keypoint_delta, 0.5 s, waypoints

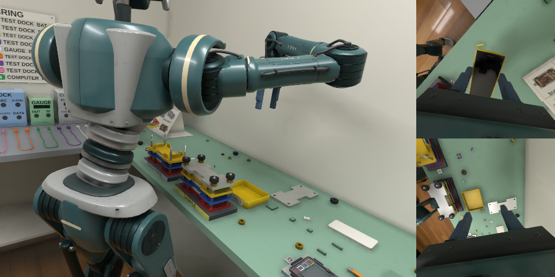R 217 137 917, 0 100 1, 79 -1 61, 65. L -280 325 1239, 0 100 1, 32 -1 95, 58. Base. Camera 1269, 3 29 96, 99 -11 0

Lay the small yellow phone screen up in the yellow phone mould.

R500500500 L598458346527500470479499523
